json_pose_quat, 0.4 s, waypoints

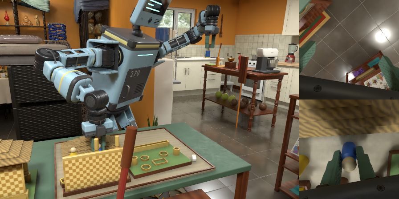R 306 -586 44, 0 -1 -100, 44 90 0, 25. L 468 251 448, 0 0 -100, 0 100 0, 110. Base. Camera 907 -1187 467, -50 83 -25, 85 52 2
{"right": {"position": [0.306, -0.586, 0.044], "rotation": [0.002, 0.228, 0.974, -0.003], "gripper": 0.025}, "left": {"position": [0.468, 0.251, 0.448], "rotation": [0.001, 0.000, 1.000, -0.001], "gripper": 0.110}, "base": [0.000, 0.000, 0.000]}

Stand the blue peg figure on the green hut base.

{"right": {"position": [0.309, -0.585, 0.067], "rotation": [0.002, 0.233, 0.973, -0.003], "gripper": 0.000}}
